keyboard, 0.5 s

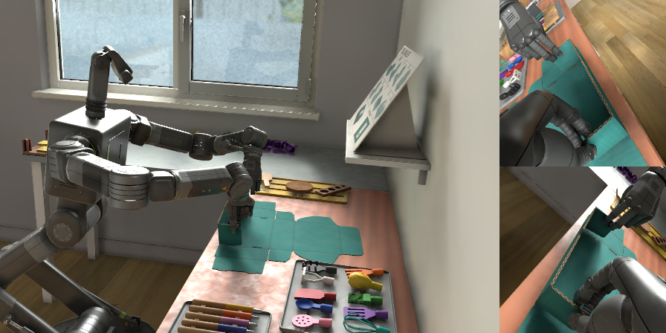R -17 666 1471, 0 100 0, 11 0 99, 0, tips 17 37 124, 23 50 125, 5 49 123, -10 43 56, -22 42 51. L 11 667 1712, 0 100 0, 11 0 99, 0, tips 18 -39 124, 23 -52 124, 5 -50 123, -10 -43 56, -22 -42 51. Base. Camera 731, 1 30 95, 100 -4 0

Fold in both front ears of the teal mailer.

R> r8 s3 e2 z2 thumb -3 -17 5 index 2 10 3 middle 0 7 3 L> r8 w2 q2 z2 thumb -3 18 6 index 2 -10 3 middle 0 -7 4
